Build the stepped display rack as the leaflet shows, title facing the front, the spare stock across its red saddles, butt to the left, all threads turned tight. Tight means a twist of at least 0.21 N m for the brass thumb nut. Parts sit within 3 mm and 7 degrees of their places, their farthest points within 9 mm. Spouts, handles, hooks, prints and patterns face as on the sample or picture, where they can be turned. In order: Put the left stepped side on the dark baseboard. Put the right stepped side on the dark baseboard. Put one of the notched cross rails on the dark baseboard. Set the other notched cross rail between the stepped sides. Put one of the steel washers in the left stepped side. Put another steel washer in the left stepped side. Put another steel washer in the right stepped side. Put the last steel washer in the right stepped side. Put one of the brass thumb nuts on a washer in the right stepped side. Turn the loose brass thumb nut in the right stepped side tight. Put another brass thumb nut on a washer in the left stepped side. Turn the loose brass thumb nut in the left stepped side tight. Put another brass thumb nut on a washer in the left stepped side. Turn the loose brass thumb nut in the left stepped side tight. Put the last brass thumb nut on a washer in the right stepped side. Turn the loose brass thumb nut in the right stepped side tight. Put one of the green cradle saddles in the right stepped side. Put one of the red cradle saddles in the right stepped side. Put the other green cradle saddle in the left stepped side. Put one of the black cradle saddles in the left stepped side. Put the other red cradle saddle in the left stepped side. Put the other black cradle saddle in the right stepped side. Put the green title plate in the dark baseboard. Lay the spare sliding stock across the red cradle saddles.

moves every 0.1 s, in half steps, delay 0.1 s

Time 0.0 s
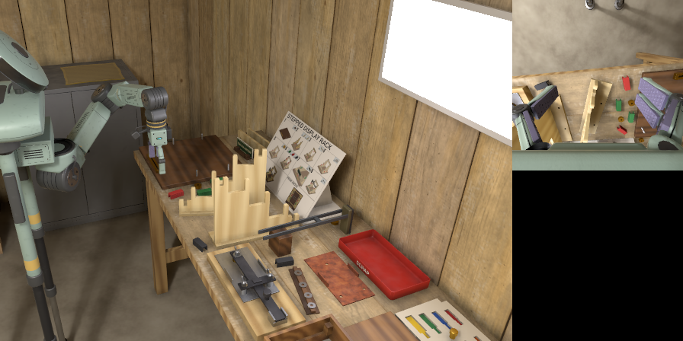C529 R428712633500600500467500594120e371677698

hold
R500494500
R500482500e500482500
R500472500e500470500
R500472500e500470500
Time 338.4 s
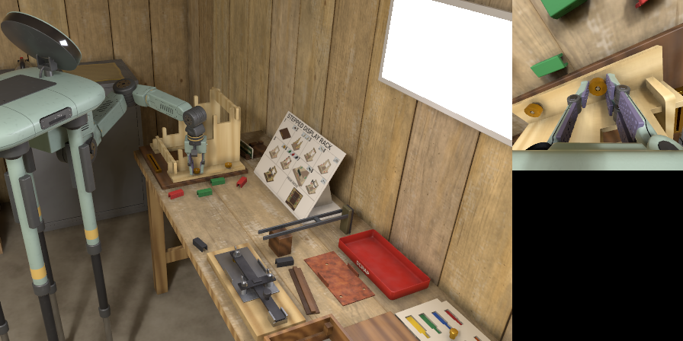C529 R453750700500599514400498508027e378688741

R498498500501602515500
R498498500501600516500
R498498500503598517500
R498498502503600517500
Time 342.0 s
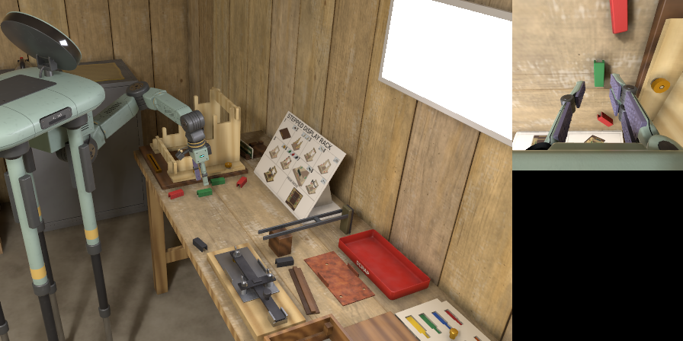C529 R463745670514599507459500591042e394687734

hold
R499510504
R501522506500498500500
R501530506
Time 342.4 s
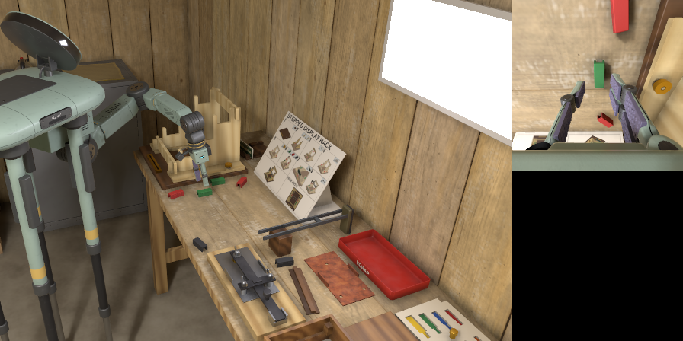C529 R463746671514599507459500591042e394687734

R501530506500498500490
R501526504
R500522502
R500524500
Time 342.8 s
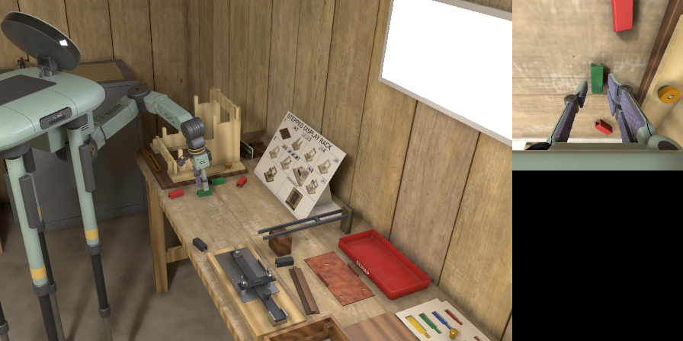C529 R463752672514599507458500591032e394690735

R500528500
R500524500
R500518500
R500510500
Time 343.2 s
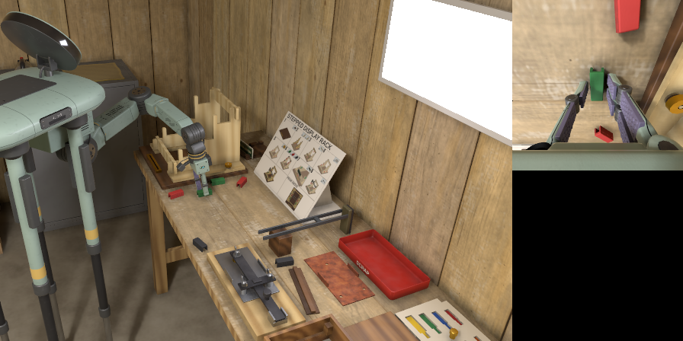C529 R463757672514599507458500591032e394693735

hold
hold
R500500500500500500481
hold
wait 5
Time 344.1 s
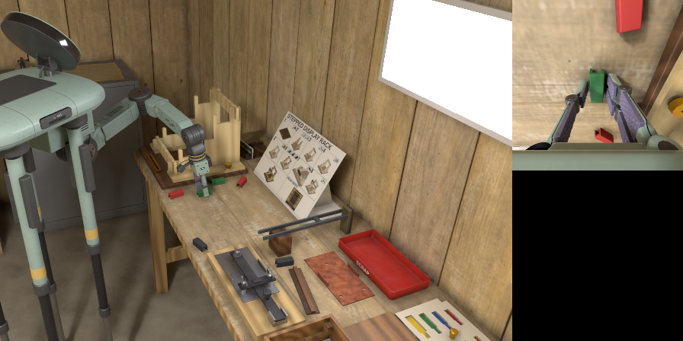C529 R463758672514599507458500591031e395693735

hold
hold
hold
hold
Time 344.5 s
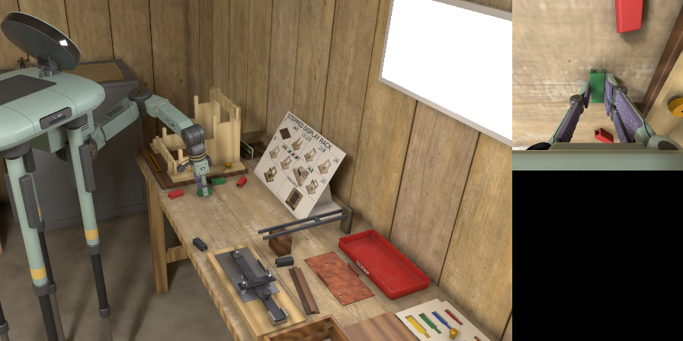C529 R463758672514599507458500591021e395693735

hold
R500484500
R498466500
R491446502
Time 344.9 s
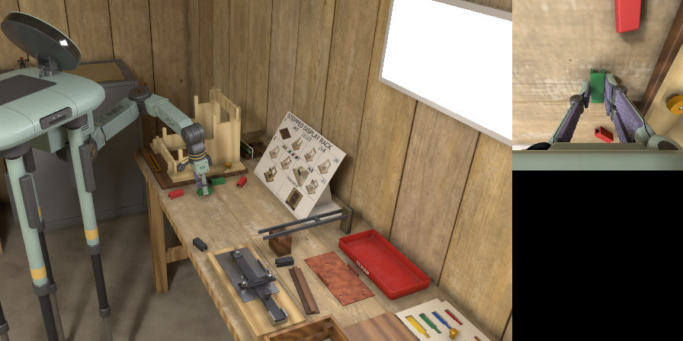C529 R463756672514599507458500591021e394693735

R482432506
R470418516
R459412528
R455416550
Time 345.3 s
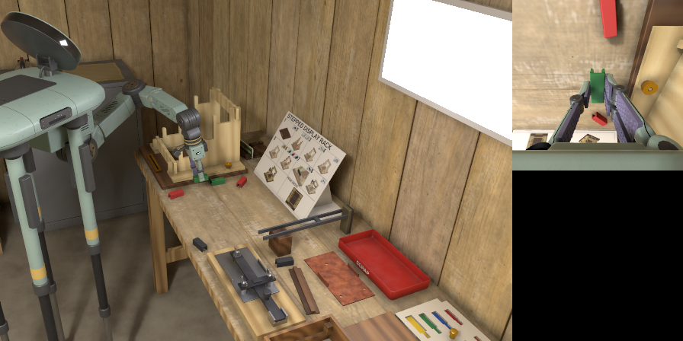C529 R458740674515599507458500591021e389686736

R455432568
R459448585
R464462592
R467472597
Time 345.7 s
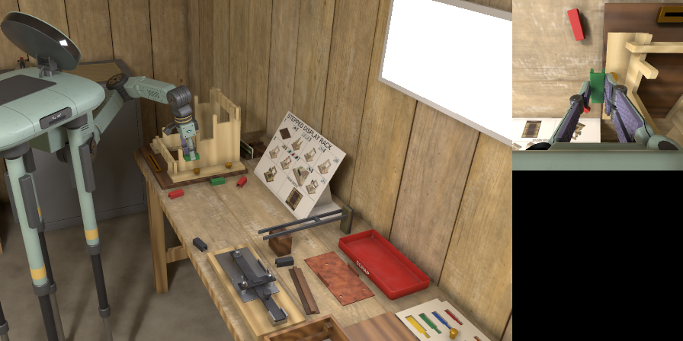C529 R449727689515599507458500591021e373682741

R470480592
R479492569
R486500544
R493502521
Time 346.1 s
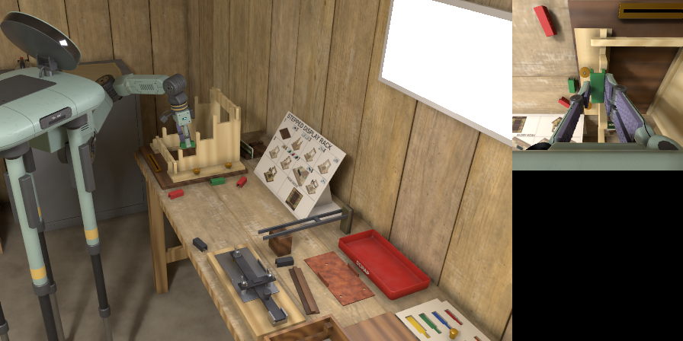C529 R443723706514599506458500591021e359685745

hold
hold
hold
hold
R510502502
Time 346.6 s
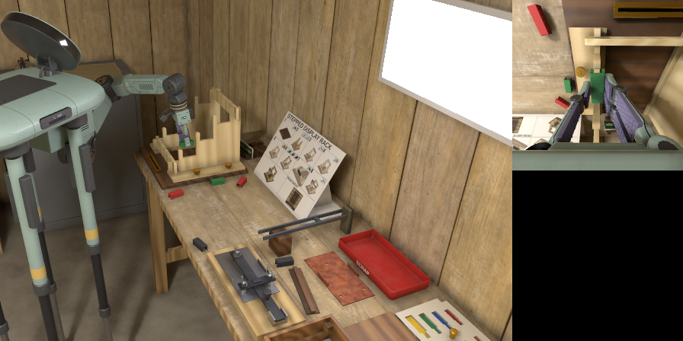C529 R442723708514599507458500591021e357686745

R518506504500502500500
R514512503
R504516501
R500528500
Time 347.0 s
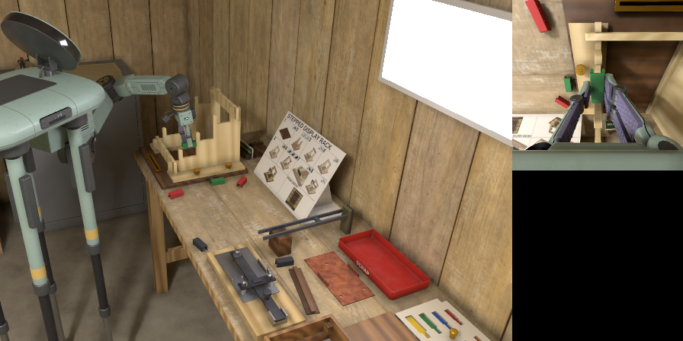C529 R445725708514599507458500591021e359686745

R500540500
R500544502
R500544502
R500538500
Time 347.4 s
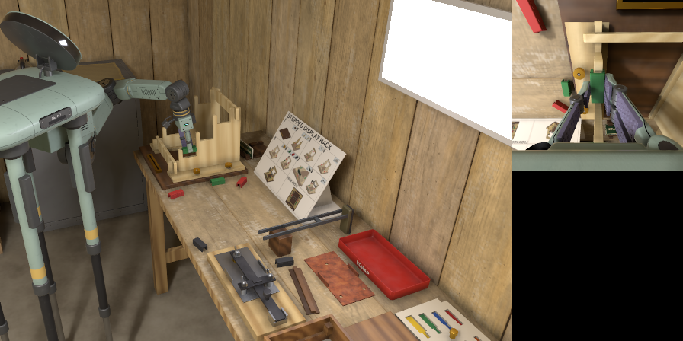C529 R445731708514599507458500591021e358690746

R500530500
R500520500
hold
hold
